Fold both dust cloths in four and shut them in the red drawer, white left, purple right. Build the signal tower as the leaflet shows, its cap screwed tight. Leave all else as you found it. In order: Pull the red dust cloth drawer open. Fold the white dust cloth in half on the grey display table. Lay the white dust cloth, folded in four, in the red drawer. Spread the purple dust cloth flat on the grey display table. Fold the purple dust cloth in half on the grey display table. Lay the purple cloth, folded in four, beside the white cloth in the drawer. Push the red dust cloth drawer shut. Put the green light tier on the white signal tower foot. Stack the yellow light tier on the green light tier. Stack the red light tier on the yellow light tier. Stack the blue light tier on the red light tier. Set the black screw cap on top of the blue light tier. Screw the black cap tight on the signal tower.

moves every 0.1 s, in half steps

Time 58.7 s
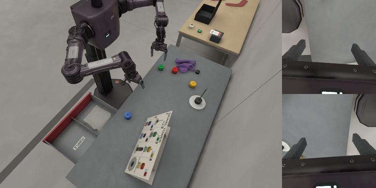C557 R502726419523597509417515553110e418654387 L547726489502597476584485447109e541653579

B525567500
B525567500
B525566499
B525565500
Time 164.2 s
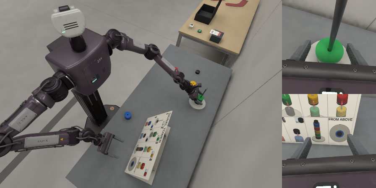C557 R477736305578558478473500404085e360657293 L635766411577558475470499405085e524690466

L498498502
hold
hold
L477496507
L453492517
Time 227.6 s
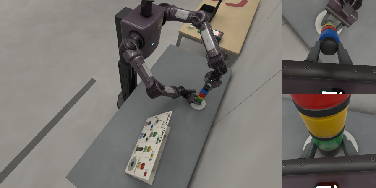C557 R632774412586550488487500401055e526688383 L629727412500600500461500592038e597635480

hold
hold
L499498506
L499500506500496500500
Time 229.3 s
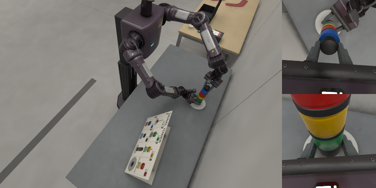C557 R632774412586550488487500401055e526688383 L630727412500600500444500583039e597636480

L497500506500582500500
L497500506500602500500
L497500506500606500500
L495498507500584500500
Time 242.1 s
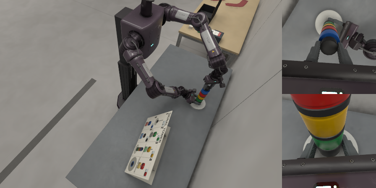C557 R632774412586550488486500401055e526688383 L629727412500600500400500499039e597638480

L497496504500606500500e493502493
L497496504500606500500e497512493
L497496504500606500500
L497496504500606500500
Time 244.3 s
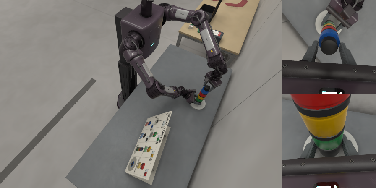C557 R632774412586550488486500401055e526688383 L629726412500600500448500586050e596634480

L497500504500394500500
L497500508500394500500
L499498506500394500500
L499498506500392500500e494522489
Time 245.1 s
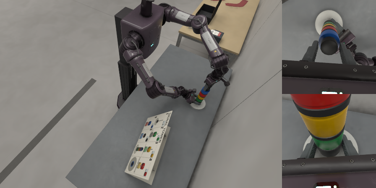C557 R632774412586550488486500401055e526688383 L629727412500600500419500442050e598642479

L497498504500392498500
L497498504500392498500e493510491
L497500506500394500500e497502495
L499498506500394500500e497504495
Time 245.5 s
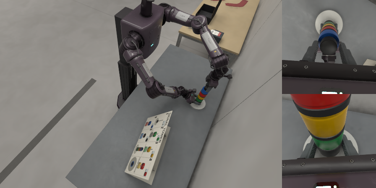C557 R632774412586550488486500401055e526688383 L629726412500600500488500401050e598642479

L497500506500392500500e495508493
L497500506500392500500e497504495
L497498506500394500500e493502493
L497498506500394500500
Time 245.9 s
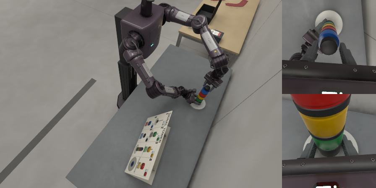C557 R632774412586550488486500401055e526688383 L629727412500600500565500424050e598642479

L497500506500394500500e495508493
L499500506500394500500e493502493
L499496506500392500500e493504493
L495500505500392500500e497506495
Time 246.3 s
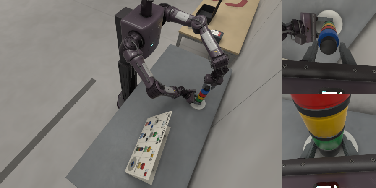C557 R632774412586550488486500401055e526688383 L629726412500600500600500496050e597642479

L497500506500392500500e495510493
L497498506500394500500e495508493
L497498506500394500500e495508493
L499498506500418500500
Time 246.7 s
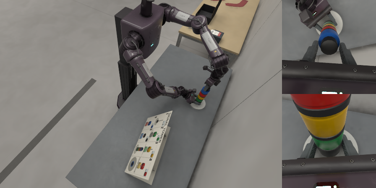C557 R632774412586550488486500401055e526688383 L629726412500600500571500571050e598642479

L497500506500462500500
hold
hold
L499498506500500500460
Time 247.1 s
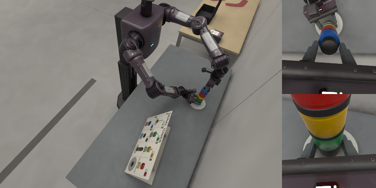C557 R632774412586550488486500401056e526688383 L629727412500600501558500581050e597643479

L499498506500500500460
L497500506498500500460
hold
L497498506500500500461
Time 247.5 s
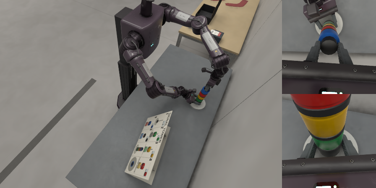C557 R632774412586550488486500401056e526688383 L629727412500600500558500582039e598643479

hold
L497498506500524500500
L497498506500568500500e491484495
L497498506500596500500
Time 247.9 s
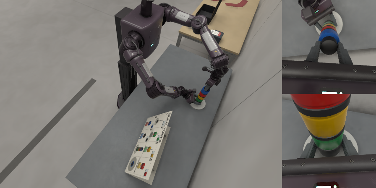C557 R632774412586550488486500401056e526688383 L629727412500600500576500565039e597641479

L497498506500604500500
L497498506500606500500
L497498506500606500500e495500495
L497498506500604500500e497512493
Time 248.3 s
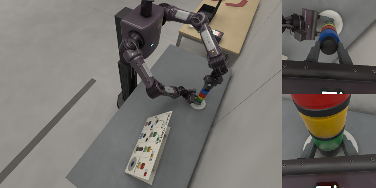C557 R632774412586550488486500401056e526688383 L629727412500600500599500490039e597637480

L497498506500604500500
L499498506500606500500e493502493
L499498506500606500500e495512491
L499498506500604500500e495510491
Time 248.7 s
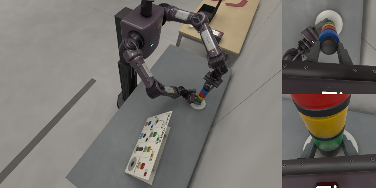C557 R632774412586550488486500401056e526688383 L629727412500600500561500421039e597637480

L499498506500604500500e493506491
L499498506500606500500e493508491
L499498506500606500500e493508491
L499498504500606500500e493508491
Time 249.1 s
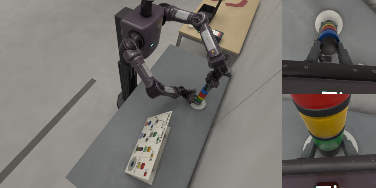C557 R632774412586550488486500401056e526688383 L629727412500600500484500401039e597637480

L499498504500606500500e493508491
L499496504500606500500e493508491
L499496504500604500500e493508491
L499496504500604500500e493508491
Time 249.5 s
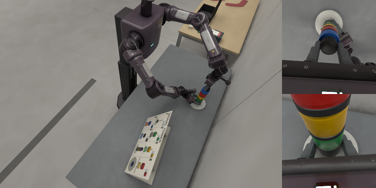C557 R632774412586550488486500401056e526688383 L629727412500600500417500444039e597637480

L499496504500606500500e493502493
L497496504500606500500e493502493
L497496504500606500500e493508491
L497496504500606500500e495508493
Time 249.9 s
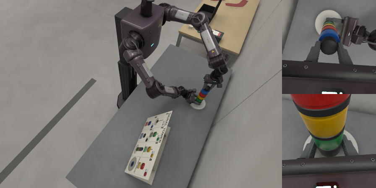C557 R632774412586550488486500401056e526688383 L629727412500600500402500522039e597637480

L497496504500606500500e495506493
L497496504500606500500e495506493
L497496504500606500500
L497496504500604500500
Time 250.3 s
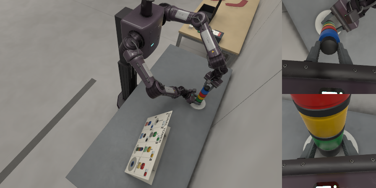C557 R632774412586550488486500401056e526688383 L629727412500600500449500586039e597636480

L497496504500604500500
L497496504500582500500
L497496504500538500500
hold
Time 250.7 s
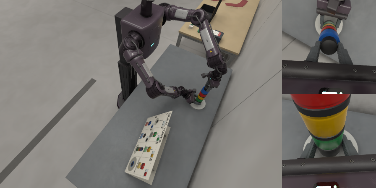C557 R632774412586550488486500401056e526688383 L629727412500600500504500600039e595632480

L497496506500500500500
hold
hold
L497496506500500500511
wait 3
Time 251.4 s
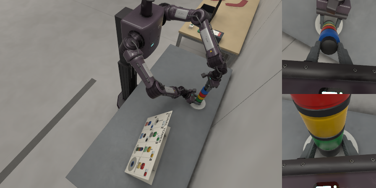C557 R632774412586550488486500401056e526688383 L629727412500600500504500600041e595631480

hold
hold
L500500502500474500500
L500500502500432500500
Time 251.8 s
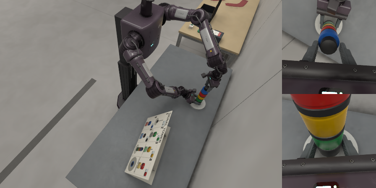C557 R632774412586550488486500401056e526688383 L629726412500600500496500600050e595632480

L499500504500404500500
L499498506500394500500
L497498506500392500500
L497498506500394500500
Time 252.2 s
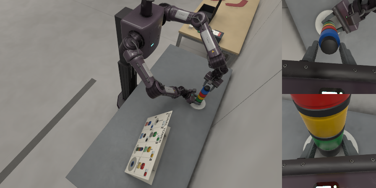C557 R632774412586550488486500401056e526688383 L629726412500600500426500568050e597637480

L497500506500394500500
L497500504500394498500
L499500506500394498500
L497498506500394500500e495510493
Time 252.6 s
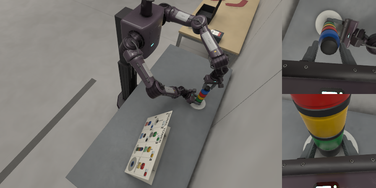C557 R632774412586550488486500401056e526688383 L629727412500600500400500492050e598642479

L497498506500394500500e493502493
L497498504500394500500e495506493
L497500506500392500500e497504495
L499500506500392500500
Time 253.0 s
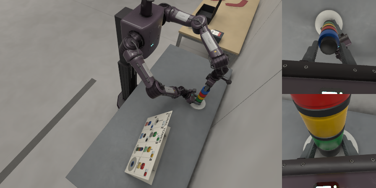C557 R632774412586550488486500401056e526688383 L629727412500600500438500421050e597642479

L499498506500394500500e497506495
L497500506500394500500e495500495
L497496506500394498500
L495498505500394498500e495508493
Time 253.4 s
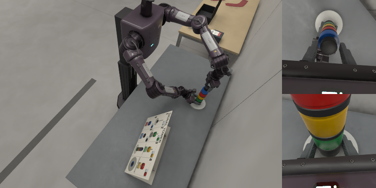C557 R632774412586550488486500401056e526688383 L629726412500600500515500401050e598642479

L497500506500392500500e493502493
L499498506500392500500e493502493
L497500506500394500500e493504493
L497500506500394500500e495506493
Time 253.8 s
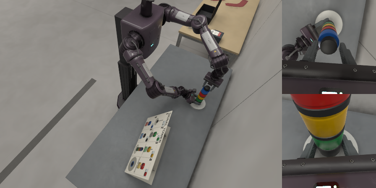C557 R632774412586550488486500401056e526688383 L629727412500600500583500444050e597642479

L497498506500394500500e495508493
L497498506500392500500e495508493
L497500506500392500500e497506495
L497500506500394500500e495508493
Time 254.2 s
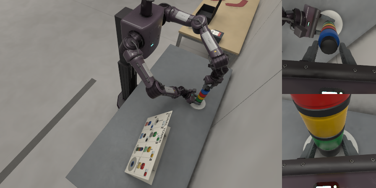C557 R632774412586550488486500401056e526688383 L629727412500600500597500523050e598642479

L499498506500394500500e495508493
L497498506500394500500e495508493
L497498506500418500500
L497500504500460500500
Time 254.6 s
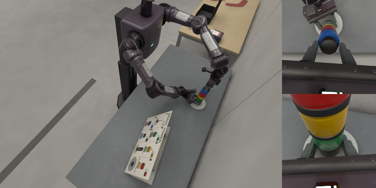C557 R632774412586550488486500401056e526688383 L629726412500600501556500583050e597643479

hold
L497498506
L497498506498502500460
L497498506498500500460
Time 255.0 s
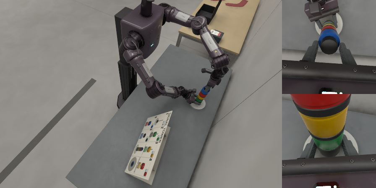C557 R632774412586550488486500401056e526688383 L629727412500600500552500585050e598643479

L497498508500500500460
hold
hold
L497500504500500500460
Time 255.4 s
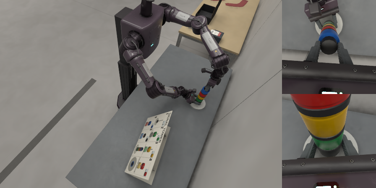C557 R632774412586550488486500401056e526688383 L629726412500600500552500585039e598643479

hold
hold
L497500504500524500500
L497500504500568500500
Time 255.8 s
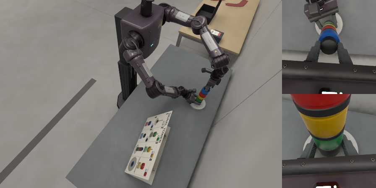C557 R632774412586550488486500401056e526688383 L629726412500600500558500581039e597643479

L497500504500598500500e494478499
L497500504500606500500
L497500504500606500500
L497498504500604500500e496500497
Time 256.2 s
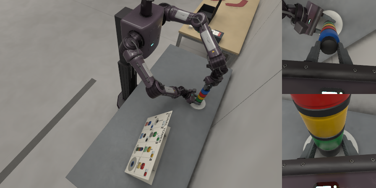C557 R632774412586550488486500401056e526688383 L629727412500600500599500517039e597637479

L497498504500604500500e499512496
L497498504500606500500
L497498504500606500500e495506493
L497498504500604500500
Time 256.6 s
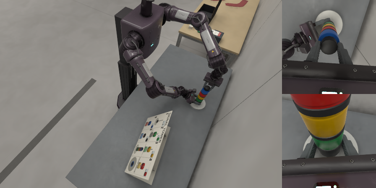C557 R632774412586550488486500401056e526688383 L629727412500600500580500440039e597637480

L497498504500604502500e495506493
L497498504500606502500e497512493
L497498506500606500500e497512493
L497498506500604500500e497512493
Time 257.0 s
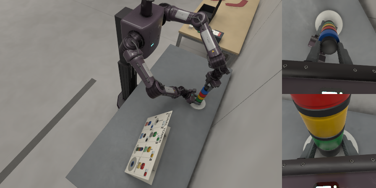C557 R632774412586550488486500401056e526688383 L629727412500600500511500401039e597637480

L497498504500604500500
L497498506500606500500e492508489
L497498506500606500500e495512491
L497498506500606500500e493508491
